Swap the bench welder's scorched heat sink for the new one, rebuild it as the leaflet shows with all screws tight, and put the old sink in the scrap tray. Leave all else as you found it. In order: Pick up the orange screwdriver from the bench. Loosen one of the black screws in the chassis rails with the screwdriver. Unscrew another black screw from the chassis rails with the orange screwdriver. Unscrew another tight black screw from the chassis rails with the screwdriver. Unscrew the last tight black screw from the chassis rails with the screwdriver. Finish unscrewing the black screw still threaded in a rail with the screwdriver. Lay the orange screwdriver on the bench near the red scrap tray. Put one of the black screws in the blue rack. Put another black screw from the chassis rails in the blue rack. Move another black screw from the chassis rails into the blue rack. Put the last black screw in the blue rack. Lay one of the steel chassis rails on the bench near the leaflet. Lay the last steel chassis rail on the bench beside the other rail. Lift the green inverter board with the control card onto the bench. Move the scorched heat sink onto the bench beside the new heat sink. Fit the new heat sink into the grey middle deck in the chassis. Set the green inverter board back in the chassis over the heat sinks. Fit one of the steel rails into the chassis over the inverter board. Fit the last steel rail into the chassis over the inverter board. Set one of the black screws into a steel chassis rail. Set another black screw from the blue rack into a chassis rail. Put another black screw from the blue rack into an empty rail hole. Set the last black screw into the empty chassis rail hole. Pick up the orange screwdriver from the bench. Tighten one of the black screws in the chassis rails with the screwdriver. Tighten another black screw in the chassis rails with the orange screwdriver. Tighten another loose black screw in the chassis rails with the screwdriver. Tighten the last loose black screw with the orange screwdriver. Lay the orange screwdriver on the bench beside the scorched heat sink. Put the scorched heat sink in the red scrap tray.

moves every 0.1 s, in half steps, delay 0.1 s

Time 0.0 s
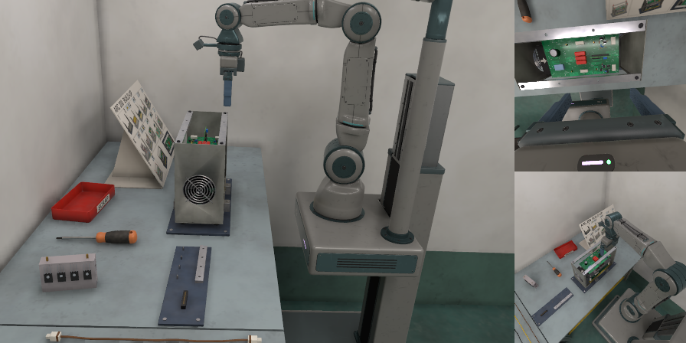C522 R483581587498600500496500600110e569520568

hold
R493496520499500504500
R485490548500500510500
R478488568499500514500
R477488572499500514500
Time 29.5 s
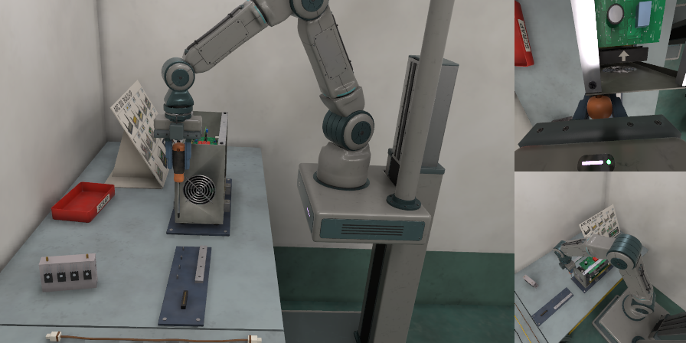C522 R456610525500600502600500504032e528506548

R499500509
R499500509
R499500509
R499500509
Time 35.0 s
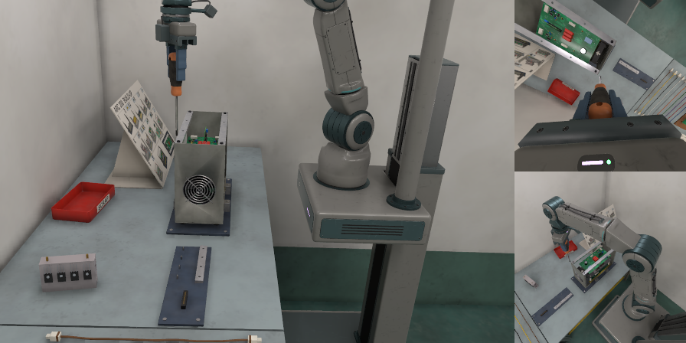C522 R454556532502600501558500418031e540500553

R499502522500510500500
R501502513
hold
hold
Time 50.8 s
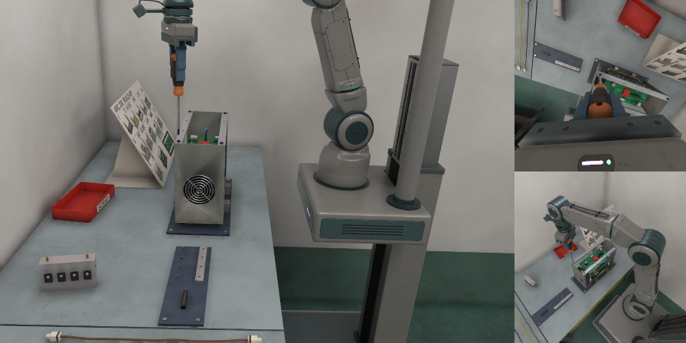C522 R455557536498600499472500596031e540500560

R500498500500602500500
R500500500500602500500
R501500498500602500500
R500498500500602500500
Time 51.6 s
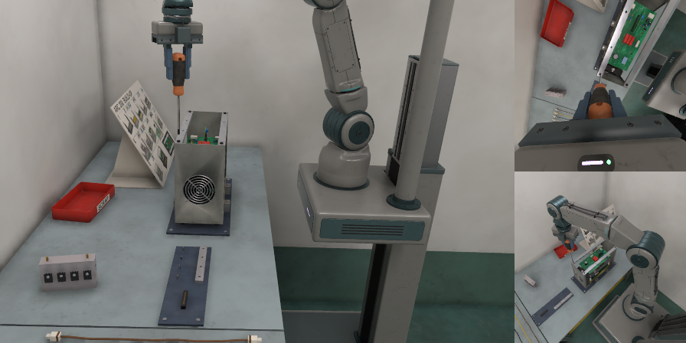C522 R455556535500600502595500532031e540500557

R500498500500602500500
R500498500500602500500
R500498500500602500500
R500500500500602500500
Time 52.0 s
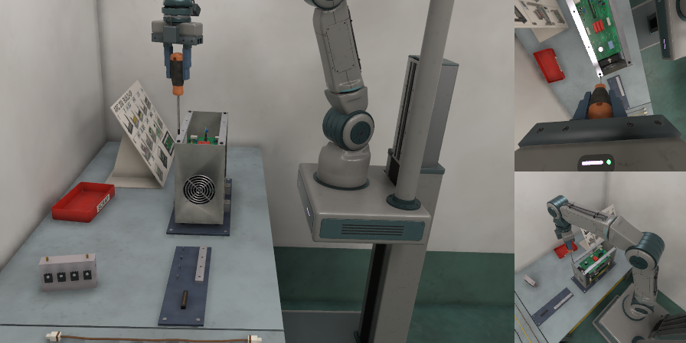C522 R455556535501600502590500456031e540500556

R500500500502594501500
R500500500502558501500
R500500500500520500500
hold
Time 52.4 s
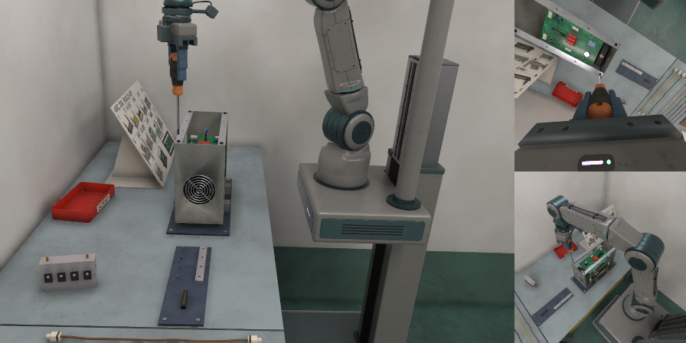C522 R454556536502600501554500416031e540500555

hold
hold
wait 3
R502500501500502500500
hold
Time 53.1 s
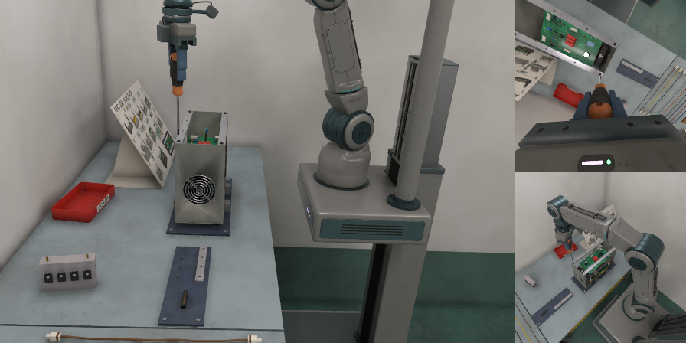C522 R454556536502600501554500416031e540500555

R500504500
R499510502
R499512502
R500512503
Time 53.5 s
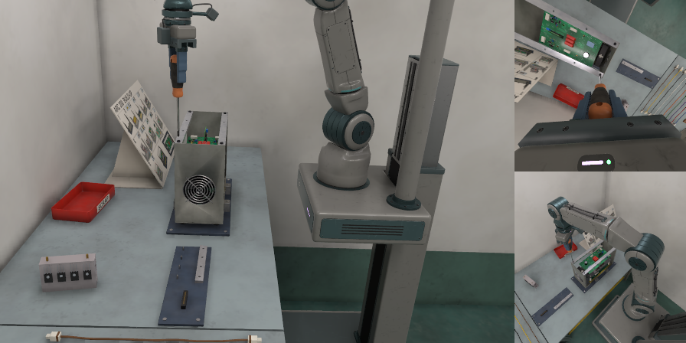C522 R454558536502600501553500415031e540500555

R502510501
R502506501
R500504500
R500506500
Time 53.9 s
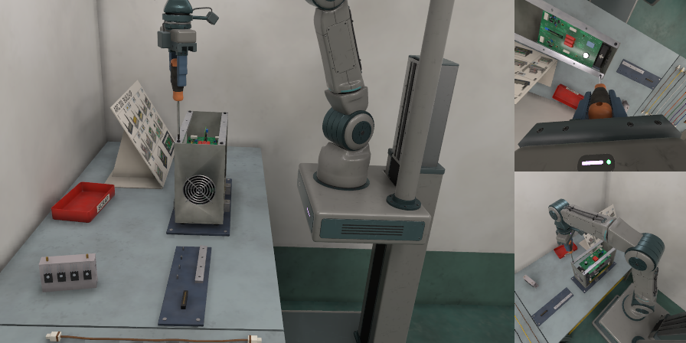C522 R454560536502600501553500415031e541500555

R500508500
R500506500
R500506500
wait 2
R498506499500482500500
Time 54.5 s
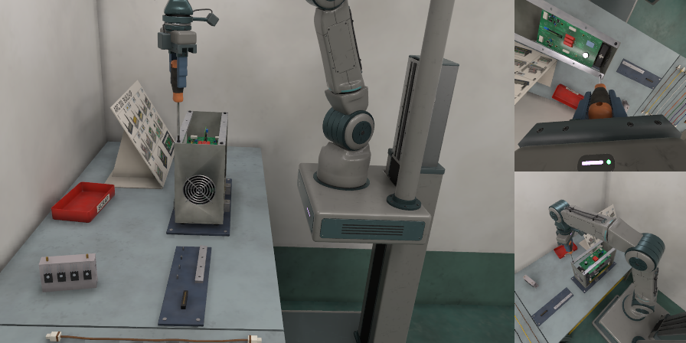C522 R454561536502600501553500415031e541500555

R498506499500466500500
R498508499500460500500
R498508499500458500500
R498508499500458500500
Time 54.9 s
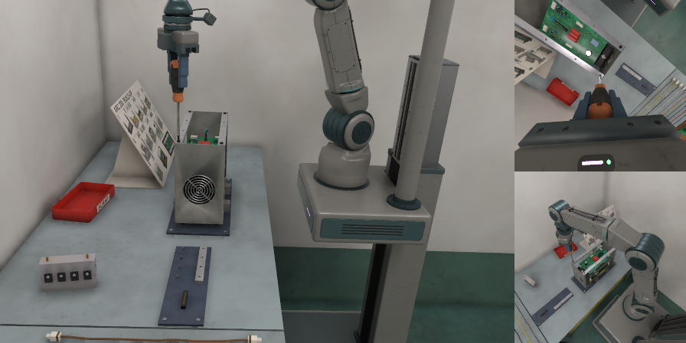C522 R454561536501600502572500431031e540500556

R498508499500460500500
R500508500500460500500
R500508500498462499500
R500508500498476499500
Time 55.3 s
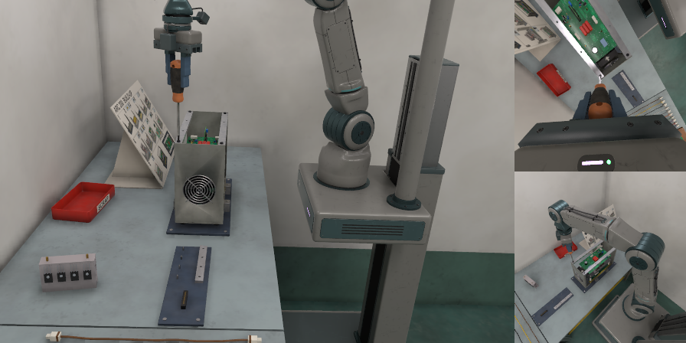C522 R455561536501600502589500455031e540500556

hold
R500508497500498500500
hold
R498508499500496500500
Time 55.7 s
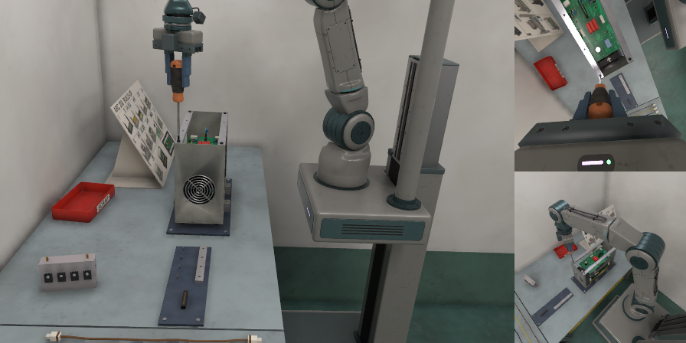C522 R455561536501600502592500461031e540500556

R498508499498480499500
R498508499498462499500
R500508497500454500500
R500508497500454500500
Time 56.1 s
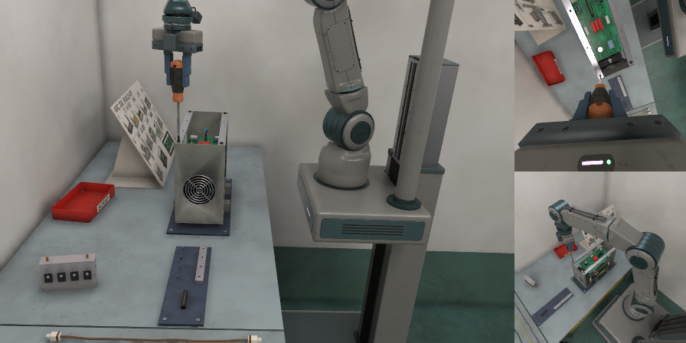C522 R454561536501600502598500479031e540500557

R500508500498454499500
R500508500498456499500
R501508498498472499500
hold
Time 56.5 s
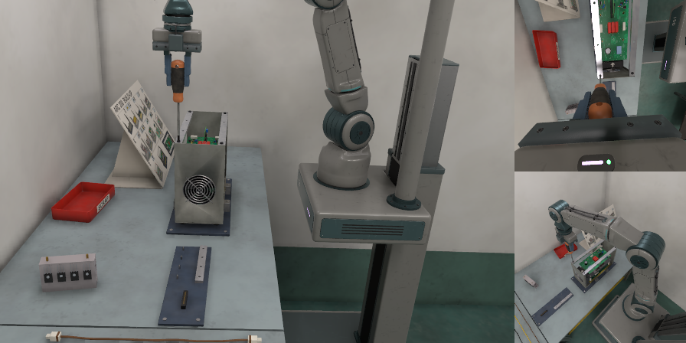C522 R455561536499600502599500511031e540500557

hold
R501508498498482499500
R501508498498466499500
R498508499498462499500
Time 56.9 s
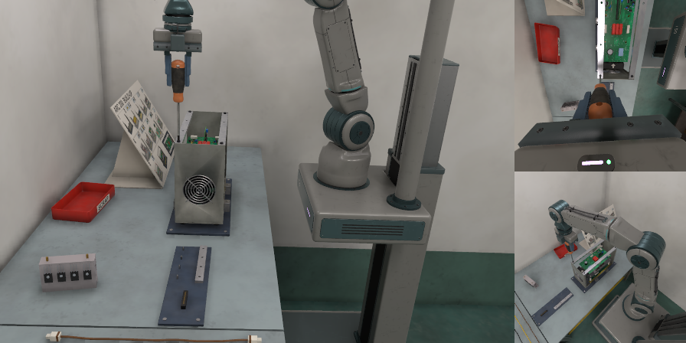C522 R455561536499600502598501521031e540500557

R498506499500462497500
R498506499500460500500
R501506498500464500500
R500506500500478500500
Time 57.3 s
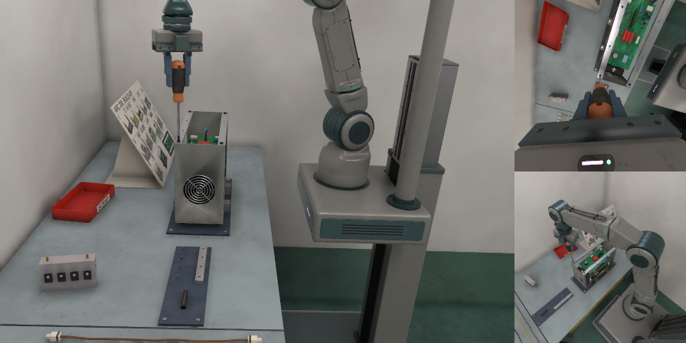C522 R455561535499600502586500550031e540500558

hold
R500506500498498499500
hold
hold
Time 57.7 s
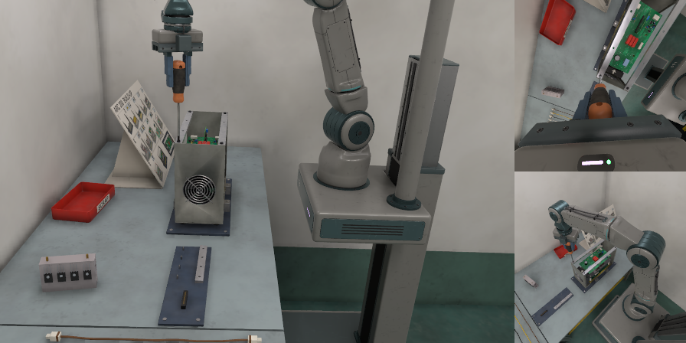C522 R455561536499600502585500553031e540500558

R500506497500460500500
R498506499500422500500
R500506500500408500500
R500506500498408499500
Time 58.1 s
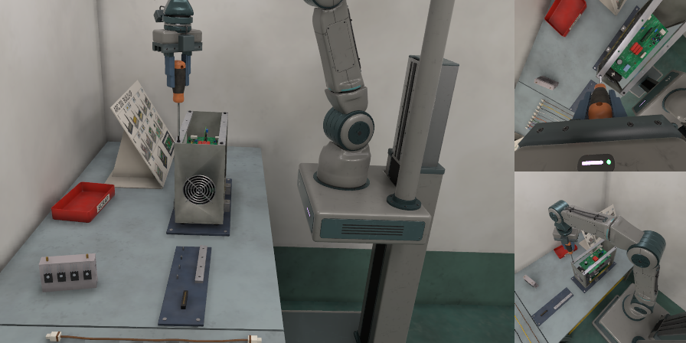C522 R455561535498600501560500580031e540500559

R500506500500406500500
R498506499501406498500
R498506499501406498500
R500508500500406500500
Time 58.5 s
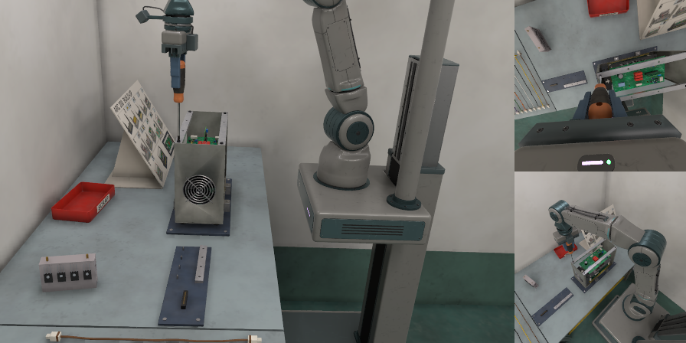C522 R455561536498600500485500599031e539500560

R502508501500406500500
R500506500500406500500
R500506500501406498500
R500506500501414498500
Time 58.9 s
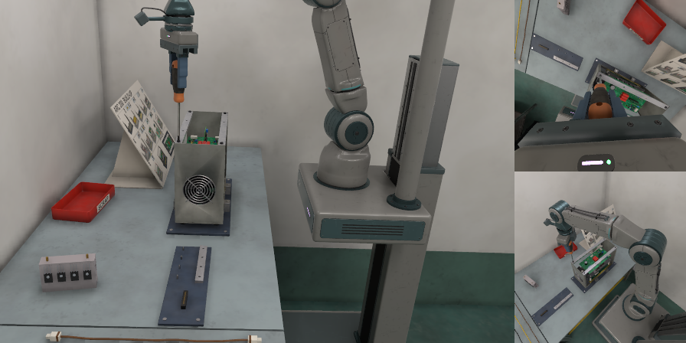C522 R455561536498600499431500572031e539500561

R500506500500446500500
R500506500500480500500
hold
R500506500
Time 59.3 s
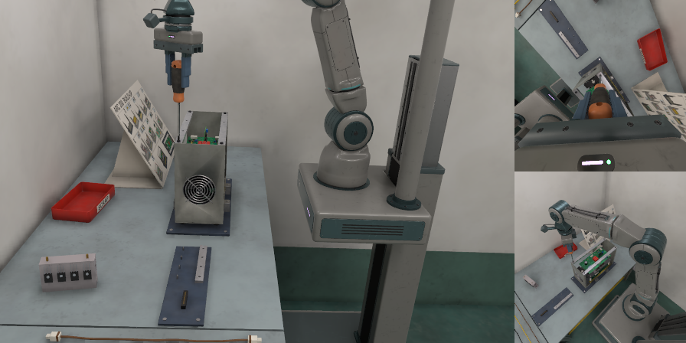C522 R455561536499600498412500547031e539500562

R500506500500492500500
R500506500500460500500
R499506502501426498500
R497504500501410498500
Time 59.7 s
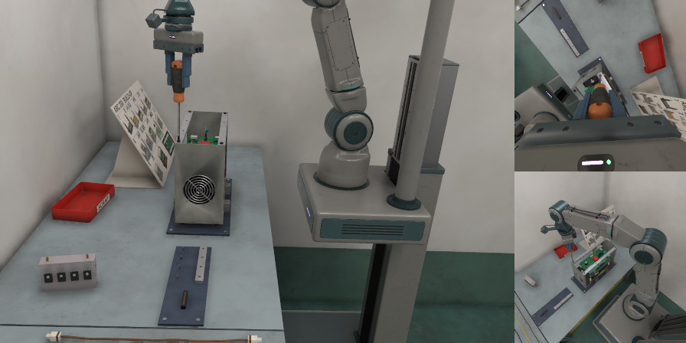C522 R455561536499600498404499528031e539500562

R497504500500408500500
R500504500500408500500
R500506500500406500500
R498506499500406500500
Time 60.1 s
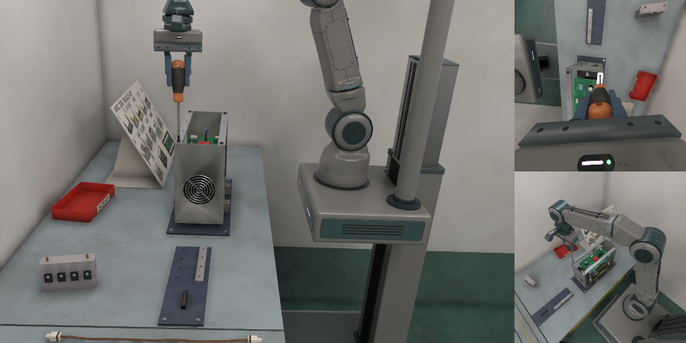C522 R455561536501600498408500460031e538500563

R498506499500406500500
R499506502500406500500
R499506502497406500500
R499506502497406500500
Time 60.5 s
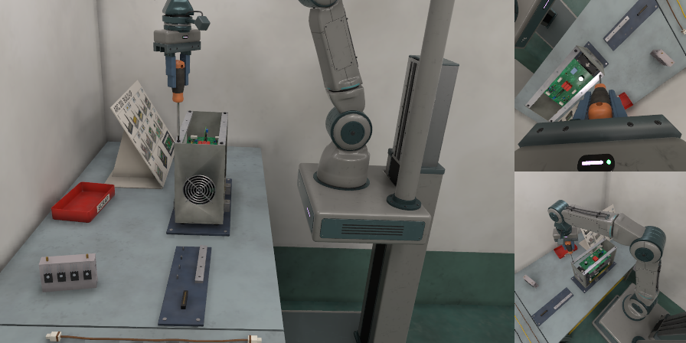C522 R455561536502600499455500411031e538500565

R498506499500412500500
R498506499500446500500
R500506500500480500500
R500506500
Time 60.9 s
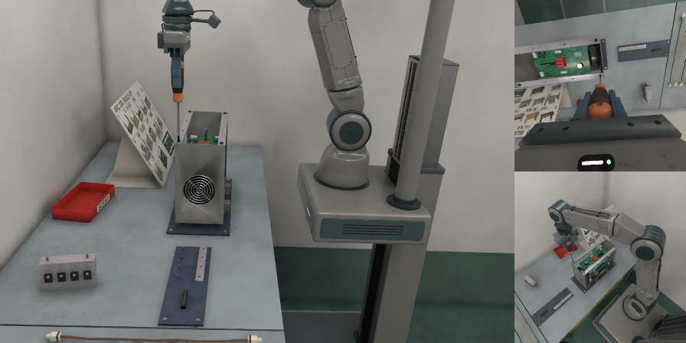C522 R454561536502600500504500400031e537500565

hold
hold
hold
hold
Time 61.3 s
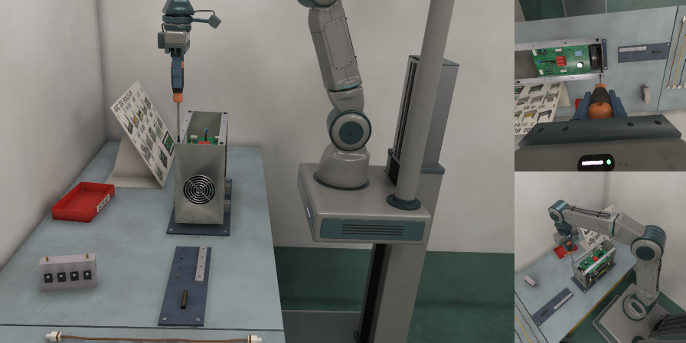C522 R455561536502600501504500400031e537500565

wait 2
R500502500
R500500500
R500496500
R500492500
R499490502
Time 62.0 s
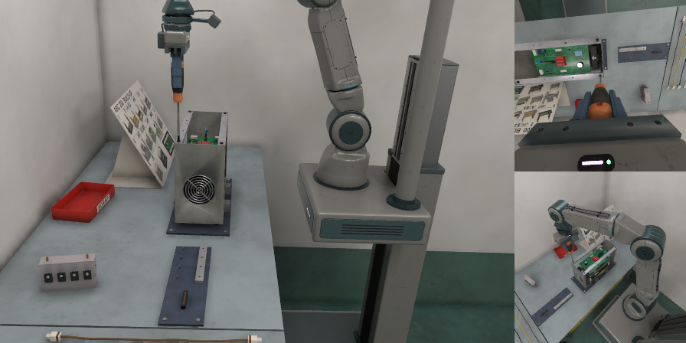C522 R454560536502600500504500400031e538500565

R499490502500508500500
R499494502500542500500
R502498501500578500500
R501498498500596500500
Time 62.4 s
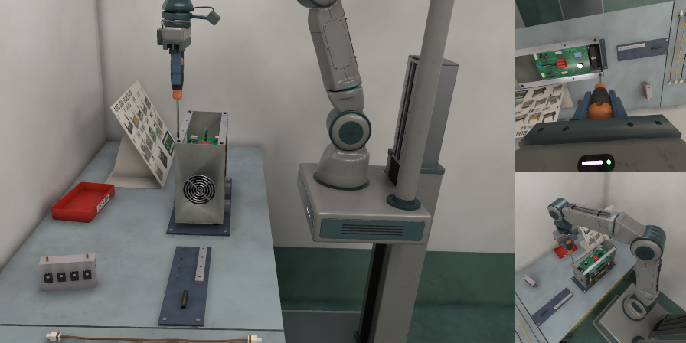C522 R454559536502600499474500403031e538500565

R500498500500600500500
R498500499500600500500
R498500499500598500500
R500500500500598500500
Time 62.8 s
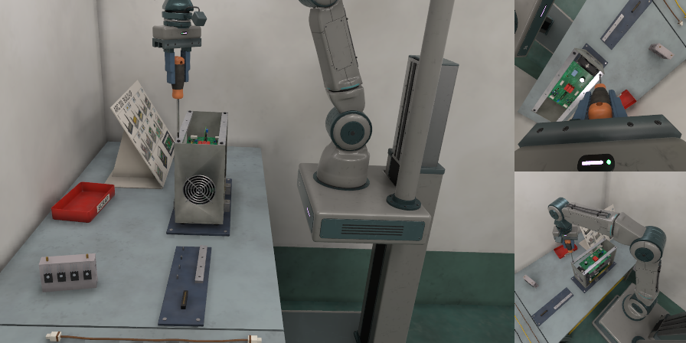C522 R454559536501600498420500440031e538500564

R502500501500600500500
R502500501500600500500
R500498500500600500500
R500498500500600500500
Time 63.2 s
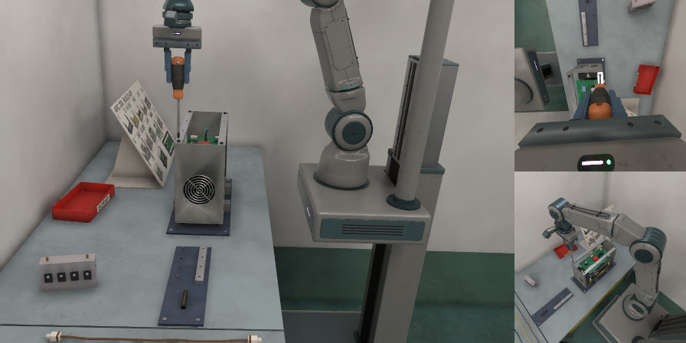C522 R455559536499600498402500520031e539500562

R500498500500600500500
R500500500500598500500
R500500500500598500500
R500498500500600500500
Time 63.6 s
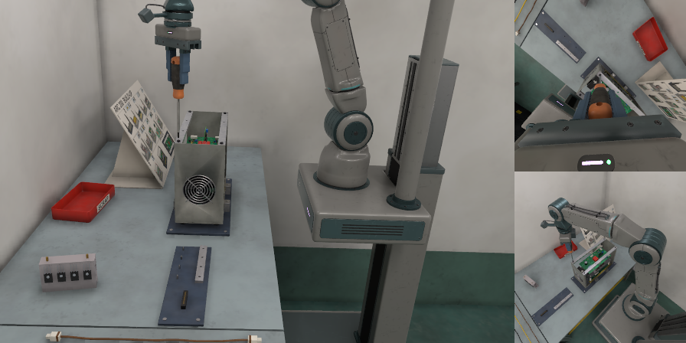C522 R455559536498600499434500575031e539500561

R500498500500600500500
R500500500500600500500
R502500501500600500500
R502500501500600500500
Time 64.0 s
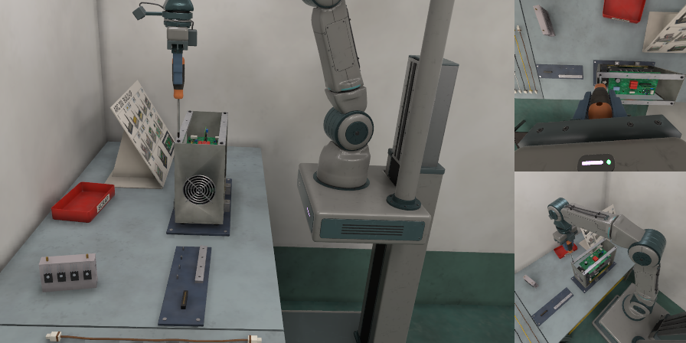C522 R455559536498600500504500600031e540500560

R500500500498600499500
R498500499498600499500
R500498500500598500500
R502498501502598501500
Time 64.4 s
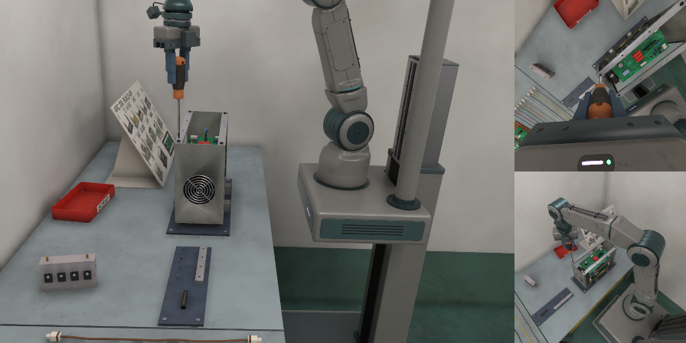C522 R455559535499600501571500570031e540500558

R502498501500600500500
R500500500500600500500
R498500499500600500500
R498500499500600500500
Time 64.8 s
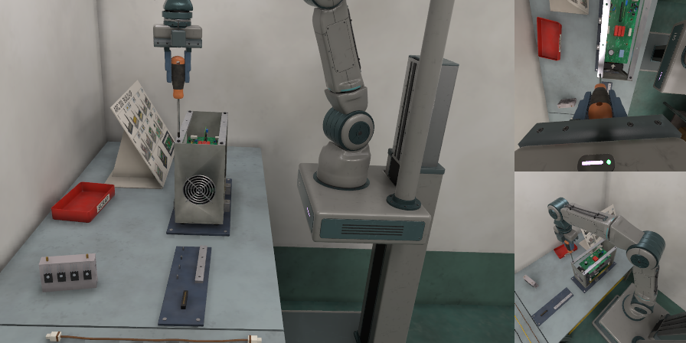C522 R454558535500600502600500493031e540500557

R500500500500592500500
R502504501500558500500
R502508501
R502508501
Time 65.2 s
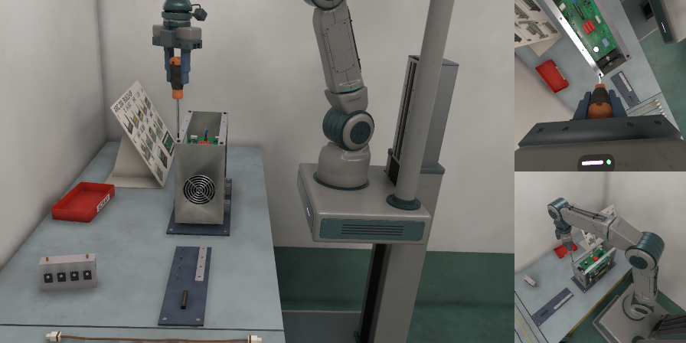C522 R454559535501600502587500451031e540500556

R502506501
R500504500
R500506500500502500500
hold
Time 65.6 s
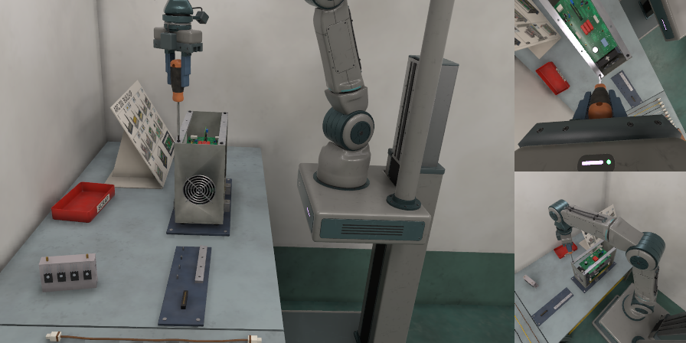C522 R455560536501600502587500451031e540500556

hold
R500504500498482499500
R498504499498466499500
R500504497500460500500
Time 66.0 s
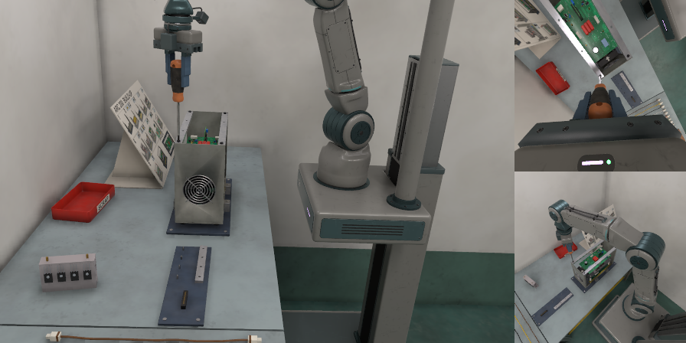C522 R455560536501600502591500458031e540500557

R501504498500462500500
R501504498498476499500
hold
hold
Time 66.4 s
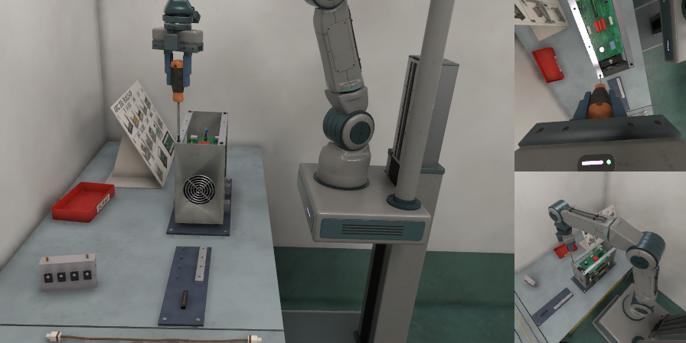C522 R455560536500600502598500478031e540500557

hold
R500506500498482499500
R500506500498466499500
R498506499500462500500
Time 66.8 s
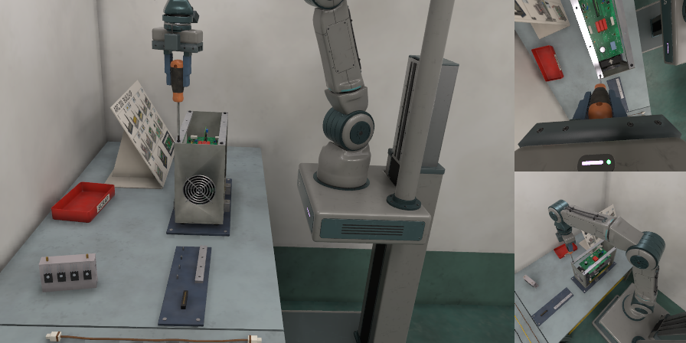C522 R455560536500600502600500490031e540500557

R500506497500464500500
R500504500500476500500
R500504500
hold
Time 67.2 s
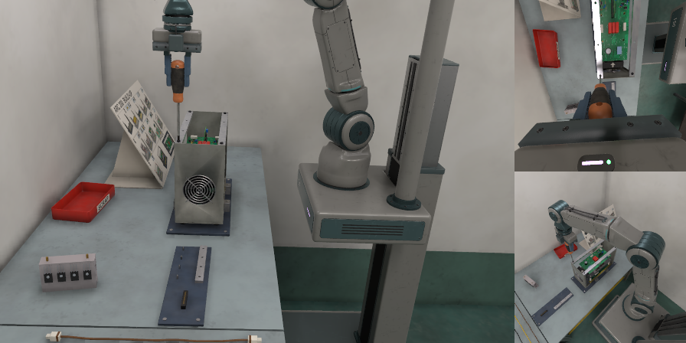C522 R455561536500600502600500508031e540500557

hold
R500504500498480499500
R500504500498460499500
R501504498500454500500
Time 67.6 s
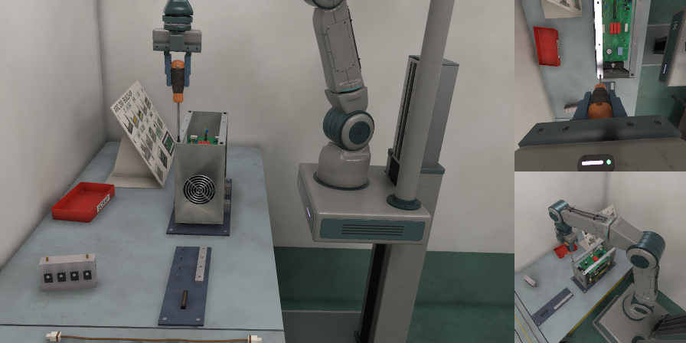C522 R455561536499600502598500522031e540500558

R501504498500454500500
R500504500498452499500
R500504500498456499500
R500504500500472500500
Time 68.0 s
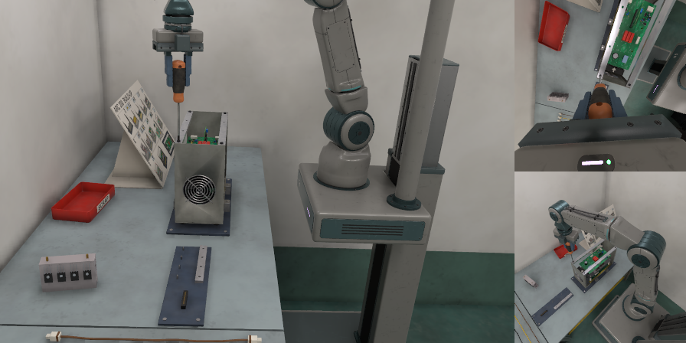C522 R455561536499600502587500550031e540500558

hold
hold
R500504500501458498500
R500504500501416498500
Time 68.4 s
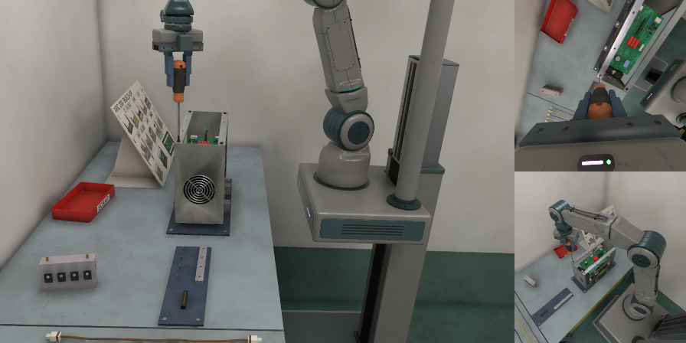C522 R455561536498600502580500560031e540500559

R500504500500400500500
R500504500498398499500
R500504500501398498500
R500504500501398498500
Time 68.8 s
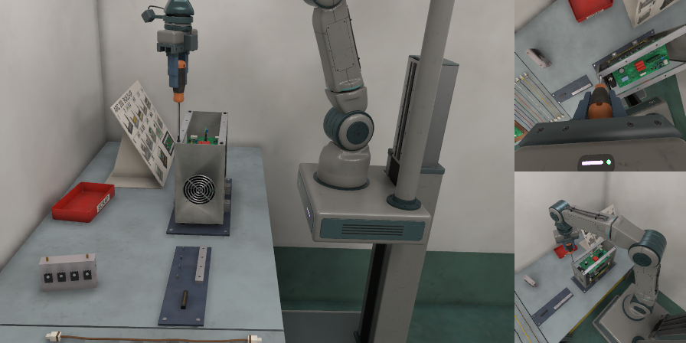C522 R455561536498600500519500598031e540500560

R500504500500398500500
R500504500500400500500
R500504500501400498500
R498504499501398498500
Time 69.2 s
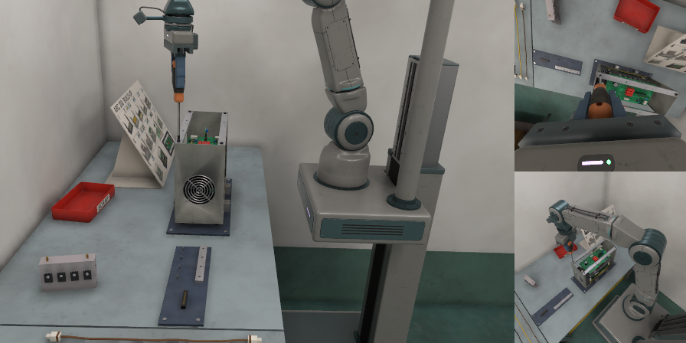C522 R455561536498600499439500580031e539500561

R500504500500398500500
R500504500500398500500
R500506500500398500500
R500506500500398500500
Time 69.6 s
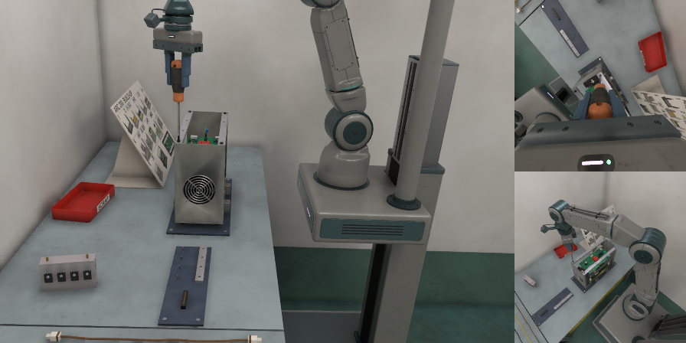C522 R455561536499600498403500525031e539500562

R500506500500398500500
R500506500500400500500
R500506500500400500500
R500506500500398500500
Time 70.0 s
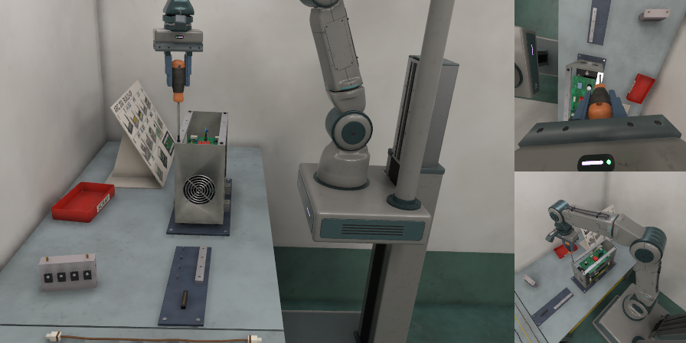C522 R455561536501600498412500452031e538500564

R500506500500398500500
R500506500498398499500
R500506500498398499500
R500506500500406500500
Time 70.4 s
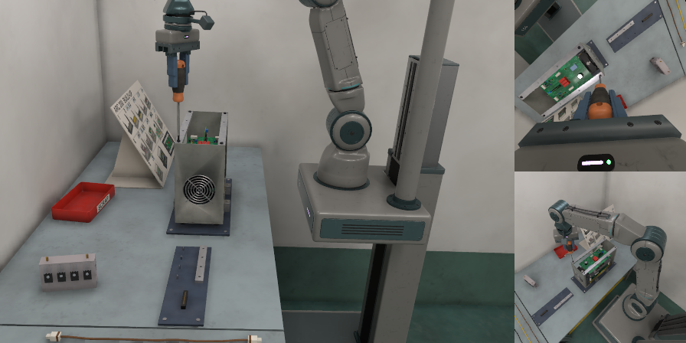C522 R455561536502600499469500405031e538500565

R500506500500440500500
R500506500
hold
hold
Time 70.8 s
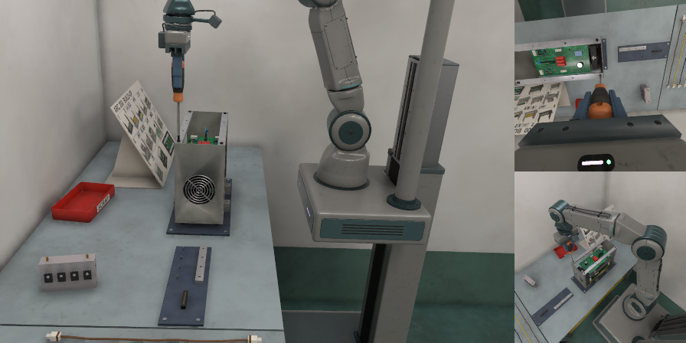C522 R455561536502600500504500400031e538500566

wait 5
R498502499
R498498499
R500494500
R502490501
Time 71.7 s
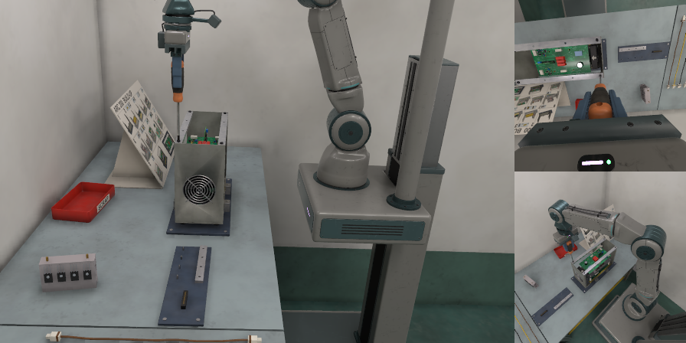C522 R455560536502600500504500400031e538500566

R502486501
R500488500500506500500
R500494500500540500500
R500498500500578500500
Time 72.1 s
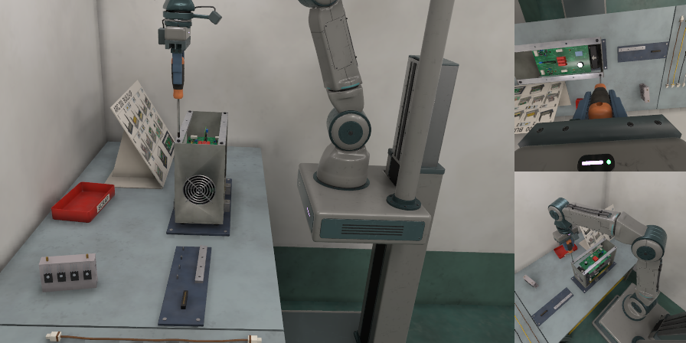C522 R455558536502600500498500400031e538500566

R500498500500594500500
R499498502500598500500
R500500500500598500500
R500500500500598500500
